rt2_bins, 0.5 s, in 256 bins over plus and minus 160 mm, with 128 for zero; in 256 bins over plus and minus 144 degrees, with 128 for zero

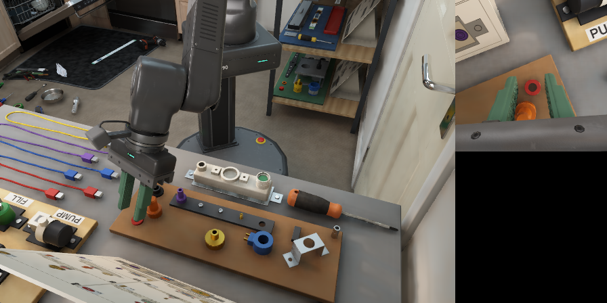R 645 -403 54, 24 -37 -90, -84 -54 0, 31. Camera 1055 -367 527, -70 24 -67, 33 94 0

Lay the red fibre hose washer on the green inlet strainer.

0 128 129 111 128 128 128 184
